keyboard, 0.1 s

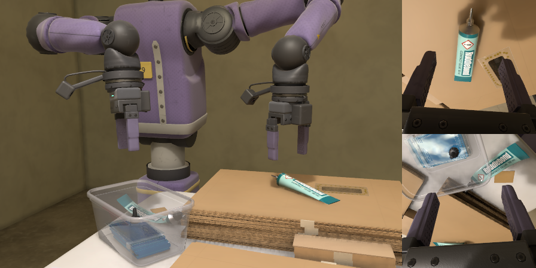R -129 129 667, 4 99 -12, -41 13 90, 67. L 160 157 716, 0 100 1, 82 0 57, 68. Camera 284, 0 17 99, 100 2 0

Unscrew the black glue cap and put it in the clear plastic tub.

R> a1 L> a3 r9 w5
